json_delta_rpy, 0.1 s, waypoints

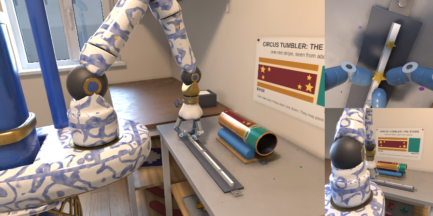R 408 110 21, 0 6 -100, 98 -22 -2, 20, tips 0 -17 132, 16 9 133, -15 9 133. Base. Camera 104 -671 429, 23 92 -32, 96 -26 -6

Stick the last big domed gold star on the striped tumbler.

{"arm": {"position": {"x": -0.4, "y": 0.4, "z": -0.3}, "rotation": {"roll": -0.1, "pitch": 0.1, "yaw": 0.4}, "grip": 0.10, "thumb": {"thumb_x": 0.0, "thumb_y": 3.0, "thumb_z": 0.0}, "index": {"index_x": -3.0, "index_y": -2.4, "index_z": 0.1}, "middle": {"middle_x": 2.8, "middle_y": -2.5, "middle_z": 0.0}}, "base": {"forward": 0.5, "left": -0.1, "turn_left": 0.0}}
